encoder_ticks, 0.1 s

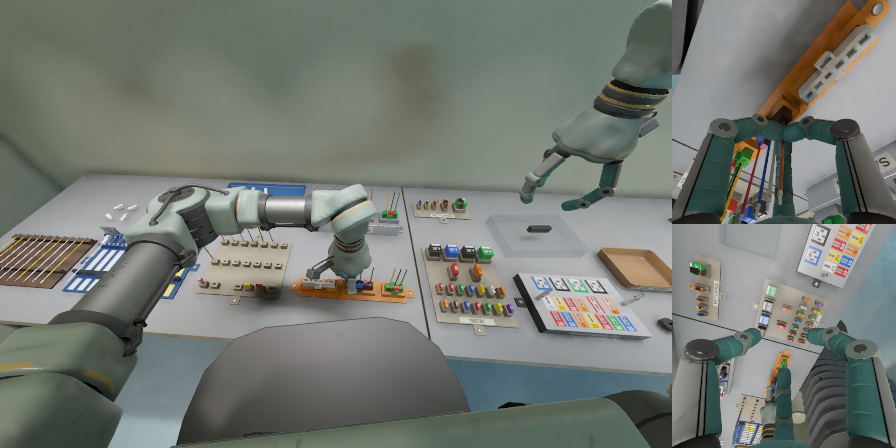R joints 137 70 -119 106 -117 127 10, 394 -426 289, 0 0 -100, -93 36 0, 58, tips 0 -37 146, 32 19 147, -32 18 147. L joints 77 6 -89 106 -138 111 124, 377 -66 55, -1 -4 -100, 50 86 -4, 0, tips 0 6 129, 7 -4 130, -7 -4 130. Torso joints 316. Base. Camera 99 -8 570, 67 -6 -74, -9 -100 0
3608,2844,699,3250,722,3496,2159,58,0,-37,146,32,19,147,-32,18,147,2926,2113,1040,3255,473,3315,3454,0,0,6,129,7,-4,130,-7,-4,130,316,0,0,2048

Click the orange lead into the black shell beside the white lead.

3608,2842,698,3246,723,3496,2157,58,0,-37,146,32,19,147,-31,18,146,2923,2110,1033,3247,474,3313,3451,17,0,-10,117,-15,9,108,16,9,108,315,0,0,2048
